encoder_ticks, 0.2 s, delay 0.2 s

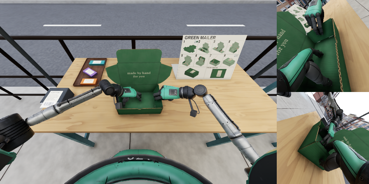R joints 5 34 -13 107 81 -61 -83, 435 -129 51, 36 27 -89, 1 96 29, 12, tips 15 36 122, 23 64 125, 6 64 124, -10 42 58, -21 41 53. L joints 42 41 -63 103 59 -49 -14, 430 41 16, 2 -2 -100, -43 90 -2, 95, tips 15 8 124, 24 -102 125, 6 -102 125, -10 -40 66, -22 -39 59. Torso joints 286. Base. Head 0 49. Camera 109 0 553, 60 0 -80, 0 -100 0
2109,2440,1898,3262,2966,1349,1105,12,15,36,122,23,64,125,6,64,124,-10,42,58,-21,41,53,2522,2518,1327,3223,2719,1488,1889,95,15,8,124,24,-102,125,6,-102,125,-10,-40,66,-22,-39,59,286,0,0,2048,2047,2601

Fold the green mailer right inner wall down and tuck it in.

2111,2429,1889,3223,2970,1355,1072,0,17,43,119,22,55,123,5,57,122,-10,43,56,-22,42,52,2517,2511,1321,3204,2724,1495,1877,93,17,5,125,24,-102,125,6,-104,125,-10,-40,66,-21,-39,59,285,0,0,2048,2046,2601
